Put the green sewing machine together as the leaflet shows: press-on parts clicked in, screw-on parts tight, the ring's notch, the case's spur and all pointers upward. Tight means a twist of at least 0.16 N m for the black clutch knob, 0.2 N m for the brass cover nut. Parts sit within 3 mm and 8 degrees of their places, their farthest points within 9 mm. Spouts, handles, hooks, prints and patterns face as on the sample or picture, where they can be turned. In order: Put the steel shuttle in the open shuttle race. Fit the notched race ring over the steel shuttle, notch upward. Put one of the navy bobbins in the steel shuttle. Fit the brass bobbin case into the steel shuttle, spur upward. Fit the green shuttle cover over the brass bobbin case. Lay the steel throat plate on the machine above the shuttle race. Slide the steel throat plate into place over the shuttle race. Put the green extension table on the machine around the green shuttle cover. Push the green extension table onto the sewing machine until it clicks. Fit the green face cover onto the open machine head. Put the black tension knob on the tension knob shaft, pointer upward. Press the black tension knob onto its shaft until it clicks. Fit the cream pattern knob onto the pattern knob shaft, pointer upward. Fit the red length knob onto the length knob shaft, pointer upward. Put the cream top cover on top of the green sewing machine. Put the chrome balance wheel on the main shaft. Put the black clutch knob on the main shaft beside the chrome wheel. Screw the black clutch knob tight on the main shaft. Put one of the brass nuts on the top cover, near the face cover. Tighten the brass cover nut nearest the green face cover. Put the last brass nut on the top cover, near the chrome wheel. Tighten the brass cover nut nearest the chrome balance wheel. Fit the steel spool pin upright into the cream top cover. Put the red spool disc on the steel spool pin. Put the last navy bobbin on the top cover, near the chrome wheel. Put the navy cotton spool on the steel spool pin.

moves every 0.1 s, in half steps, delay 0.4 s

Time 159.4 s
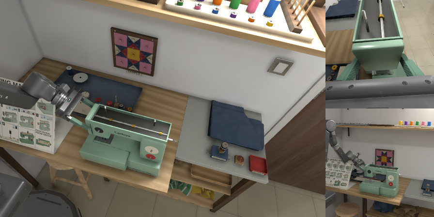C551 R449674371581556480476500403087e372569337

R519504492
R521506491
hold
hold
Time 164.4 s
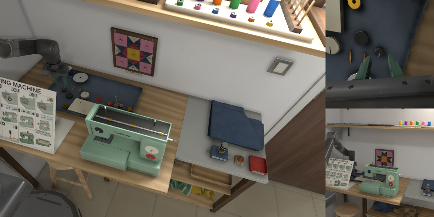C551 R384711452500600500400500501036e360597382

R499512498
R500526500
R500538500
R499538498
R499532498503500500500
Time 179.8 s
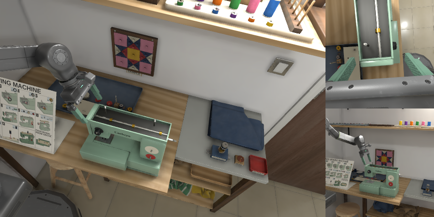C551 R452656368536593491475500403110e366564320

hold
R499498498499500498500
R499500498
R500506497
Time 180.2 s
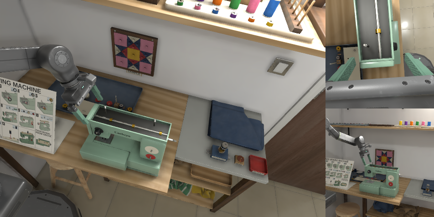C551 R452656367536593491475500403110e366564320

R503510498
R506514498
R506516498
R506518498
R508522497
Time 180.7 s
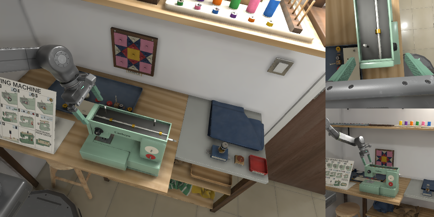C551 R452657367537592490475500403110e367564321

R510530497
R514536495
R514538495
R514536495
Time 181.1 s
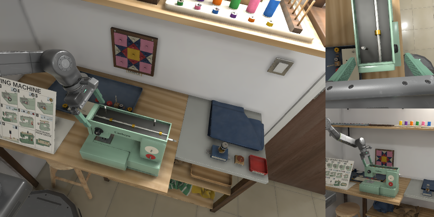C551 R454661367537593490475500403110e368564322

R512534496
R508526497
R504516499
R502506499
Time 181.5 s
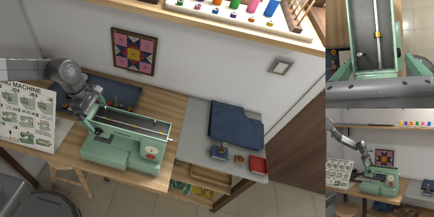C551 R457668366537593490475500403110e373566325

hold
hold
R499498498500500500483
hold
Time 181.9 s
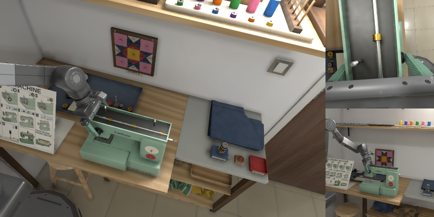C551 R459674366537593491475500403110e376567328

hold
hold
hold
hold
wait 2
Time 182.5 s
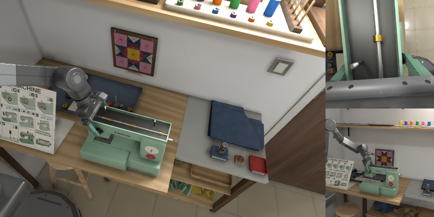C551 R460674366537593490475499403103e376567329

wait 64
R496500495500500500510
hold
hold
hold
R497498500
R496492501
R493486501
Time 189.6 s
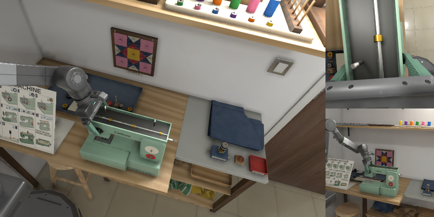C551 R459674365536593490475499403110e376567328

R486468501
R476446506
R471434508
R466434509
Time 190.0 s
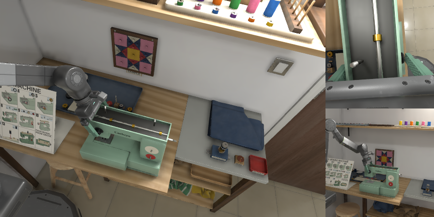C551 R459673366537593490475499403110e376567328

R457448513502506503500
R444466523505514506500
R431486541507526509500
R418504561509536511460
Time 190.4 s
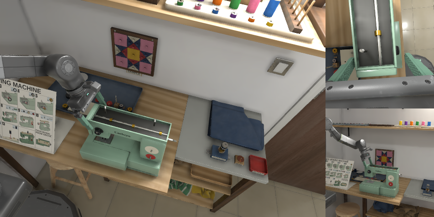C551 R454662367537593490475499403110e370565324

R434530584511542511460
R463556602514546512460
R489578610514548512500
R501586608515546509465
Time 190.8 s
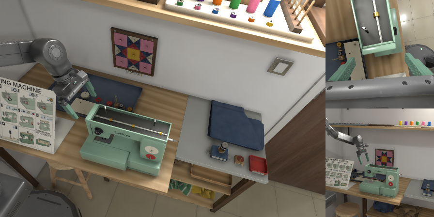C551 R441656374531595489462502408110e364563320

R495588605513546507500
R481586603513550507500
R464580604512552509500
R447572604510554510500
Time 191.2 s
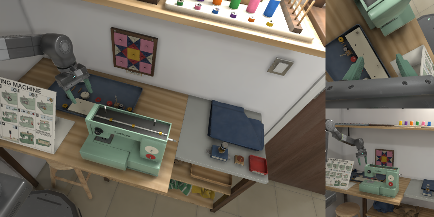C551 R434671398518598490430506429070e372571341

R440568602510554510500
R440566599512552509500
R452564588512544506500
R464562571509536505500
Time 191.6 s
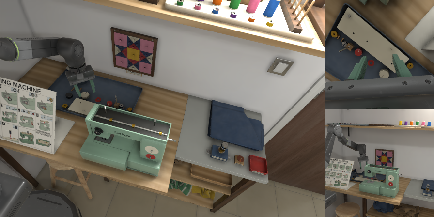C551 R427689421509599492408505462056e377582361

R478556547508524504500
R488550527505514504500
R496534511
R500520503
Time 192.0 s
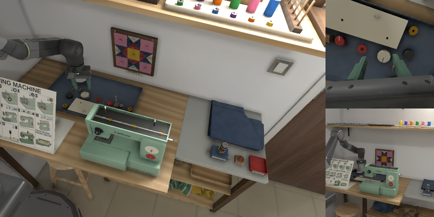C551 R417701439503600497400502492056e376591372

R499506498502500499500
R500500497
hold
hold
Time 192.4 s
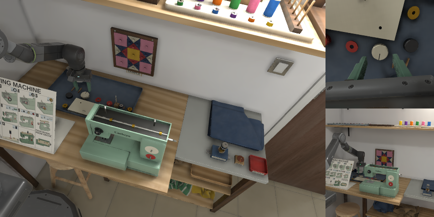C551 R415711444500600499400500501056e377598380

hold
hold
hold
R499498496
hold
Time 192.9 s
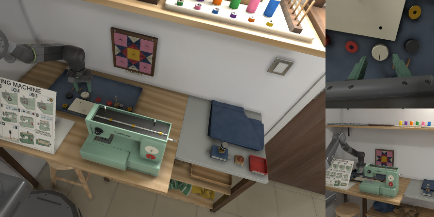C551 R415711444501600500400501501056e377598380

R500498497
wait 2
R497504500501498502500
R498510501
R498524501500496500500
R498536501500496500500
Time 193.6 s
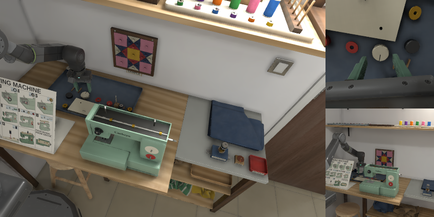C551 R415711444501600500400501501056e377598380

R497540500
R499534498
R499522498
R499512498
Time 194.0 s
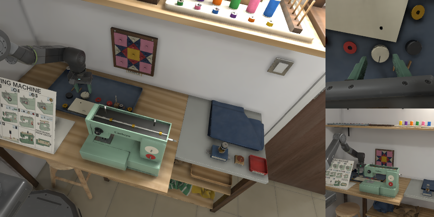C551 R415717444500600500400500498056e377601382

hold
hold
R499498498500500500460
R500498500500500500460
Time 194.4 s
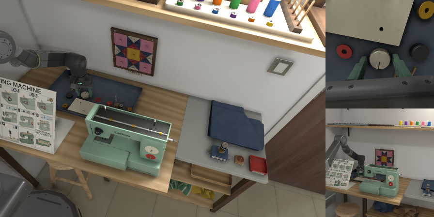C551 R415722444500600500400500498056e378604384

R500498500500500500460
R499498498500500500460
R499498498500500500490
R499498498500500500490
R499498498500500500490
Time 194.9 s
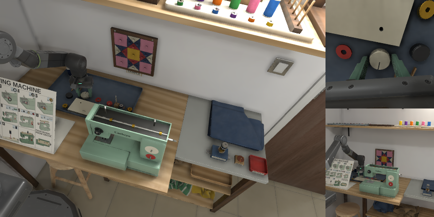C551 R415722445500600500400500498044e378604384

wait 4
R500490497
R500480497
R500460497503500500500
R504442495
R515434486506500501500
R526434478511498501500
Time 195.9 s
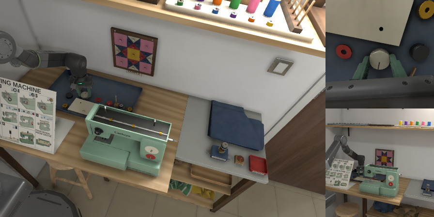C551 R415722445500600500400500498044e378603384

R539426465518498501500
R548414450523498500500
R553404441527498499500
R555398434529498498500
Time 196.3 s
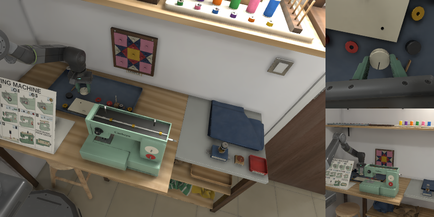C551 R417709443499600503400499498044e378594376

R556396432530500497500
R556398432532500495500
R556400429532500495500
R556400426532500495500
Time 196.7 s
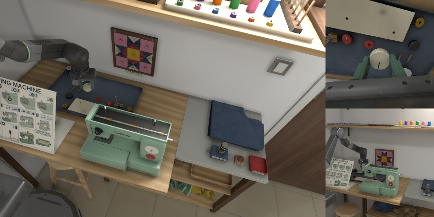C551 R427693434499598519400500497044e380583362

R557402423532500495500
R559406419532500495500
R559414413531502494500
R559420406529502492500
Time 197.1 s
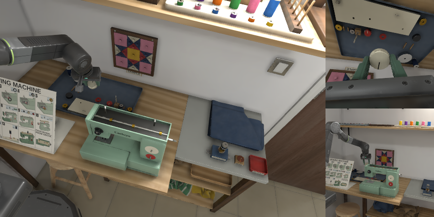C551 R441668417502590544400504497044e378569334

R557430400528500494500
R558438395527500492500
R555452389527502492500
R552466384525502490500
